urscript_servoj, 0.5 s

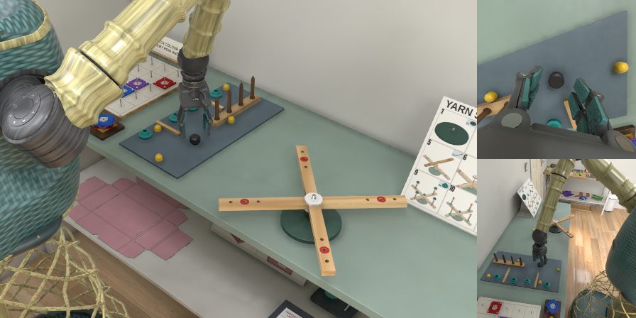R joints 124 -3 34 112 -60 -31 12, 595 79 64, 0 0 -100, -93 38 0, 59. Torso joints 688. Base. Camera -237 -1224 1109, 49 63 -60, 80 -60 2
servoj([2.1577, -0.0536, 0.6021, 1.9519, -1.0516, -0.5390, 0.2024])
rq_move(121)
set_torso([0.688])
set_base([0.000, 0.000, 0.0000])

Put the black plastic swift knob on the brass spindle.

servoj([2.1350, -0.0604, 0.5940, 1.9416, -1.0753, -0.5297, 0.2108])
rq_move(141)
set_base([0.000, 0.000, -0.0004])
